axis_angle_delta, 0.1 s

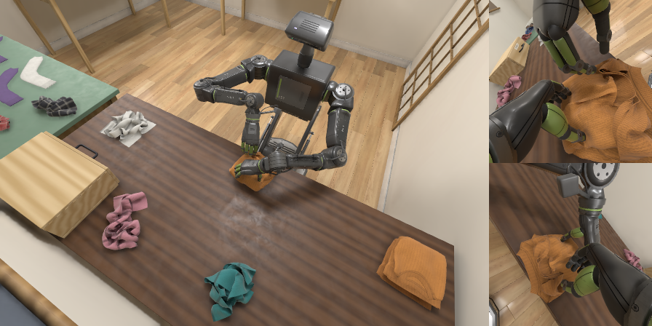R 435 -36 86, -1 0 -100, 91 42 -1, 26, tips 15 26 125, 21 67 125, 4 67 125, -13 68 122, -28 70 109. L 536 2 30, 1 0 -100, -7 100 0, 83, tips 15 3 125, 21 -96 126, 4 -95 125, -12 -90 122, -27 -92 108. Base. Camera 1017 191 886, -51 -23 -83, -48 88 5

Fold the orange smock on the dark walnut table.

right position: 0.0 0.0 -0.3; thumb: 0.0 0.0 0.0; index: 0.0 0.0 0.0; middle: 0.0 0.0 -0.1; ring: 0.0 0.0 0.0; little: 0.0 0.1 0.0
left position: 0.0 0.0 -0.2; gripper: 8.3; thumb: 0.0 -0.1 0.0; index: 0.0 0.1 0.0; ring: 0.0 0.0 0.0; little: 0.0 0.0 0.0
